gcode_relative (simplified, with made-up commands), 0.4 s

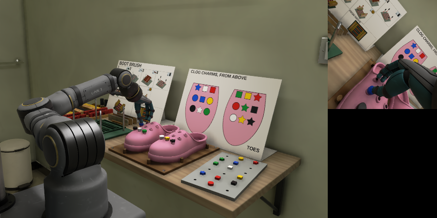R 528 294 98, 12 0 -99, 99 0 12, 20, tips 13 23 105, 20 55 106, 6 55 105. Base. Camera -238 -530 420, 71 67 -24, 69 -72 3

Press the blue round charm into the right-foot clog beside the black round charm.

G91 G1 X-0.5 Y-0.2 Z-2.4 A0.0 B0.0 C0.0 S18.3
M100 (thumb) -0.1 0.4 -1.0
